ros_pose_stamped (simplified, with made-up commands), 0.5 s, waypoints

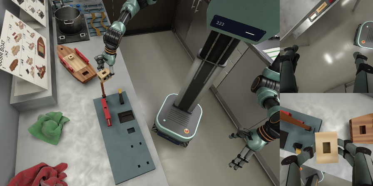R 453 -534 174, 28 -13 -95, -38 -93 2, 41, tips 0 -28 145, 12 30 147, -12 30 146. L 558 201 211, 25 -21 -94, -97 -11 -23, 126, tips 0 75 145, 12 -74 147, -12 -74 147. Base. Camera 948 -119 926, -52 -20 -83, -45 89 8
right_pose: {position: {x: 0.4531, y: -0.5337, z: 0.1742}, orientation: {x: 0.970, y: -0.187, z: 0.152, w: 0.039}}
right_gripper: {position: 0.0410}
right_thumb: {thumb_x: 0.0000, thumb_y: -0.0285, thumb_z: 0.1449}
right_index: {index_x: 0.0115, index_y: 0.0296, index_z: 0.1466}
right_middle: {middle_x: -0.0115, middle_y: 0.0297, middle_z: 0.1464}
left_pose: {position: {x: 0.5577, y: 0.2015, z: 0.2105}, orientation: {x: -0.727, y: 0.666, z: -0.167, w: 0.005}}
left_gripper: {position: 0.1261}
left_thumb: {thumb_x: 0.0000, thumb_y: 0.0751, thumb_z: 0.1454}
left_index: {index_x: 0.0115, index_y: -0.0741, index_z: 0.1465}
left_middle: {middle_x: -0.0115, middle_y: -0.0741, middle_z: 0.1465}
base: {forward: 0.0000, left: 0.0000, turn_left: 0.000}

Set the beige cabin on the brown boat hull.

right_pose: {position: {x: 0.4352, y: -0.6747, z: 0.1409}, orientation: {x: 0.970, y: -0.168, z: 0.170, w: 0.033}}
right_gripper: {position: 0.0265}
right_thumb: {thumb_x: 0.0000, thumb_y: 0.0001, thumb_z: 0.1333}
right_index: {index_x: 0.0115, index_y: 0.0046, index_z: 0.1391}
right_middle: {middle_x: -0.0115, middle_y: 0.0057, middle_z: 0.1394}
left_pose: {position: {x: 0.5576, y: 0.2016, z: 0.2105}, orientation: {x: -0.728, y: 0.666, z: -0.166, w: 0.006}}
base: {forward: 0.0000, left: 0.0001, turn_left: 0.000}
